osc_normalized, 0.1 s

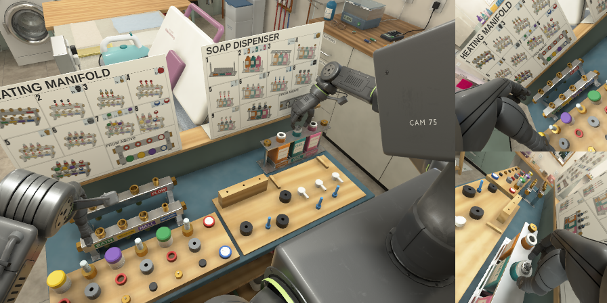R 612 -343 156, 0 0 -100, 17 99 0, 19, tips 13 17 104, 13 61 105, 5 37 62, -8 34 56, -17 33 50. L 401 347 332, 0 0 -100, -100 0 0, 81, tips 13 10 103, 18 -89 104, 3 -90 105, -11 -90 102, -24 -88 86. Base. Camera 17 250 794, 64 -33 -69, -45 -89 1

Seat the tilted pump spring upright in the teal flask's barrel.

[0.000, 0.000, 0.000, 0.000, 0.000, 0.000, 0.52, 0.000, 0.000, 0.000, 0.000, 0.000, 0.000, 0.000, 0.000, 0.000, 0.000, 0.000, 0.000, 0.000, 0.000, 0.000, 0.000, 0.000, 0.000, 0.000, 0.000, 0.000, -1.00, 0.000, 0.000, 0.000, 0.000, 0.000, 0.000, 0.000, 0.000, 0.000, 0.000, 0.000, 0.000, 0.000, 0.000, 0.000, 0.000, 0.000, 0.000]
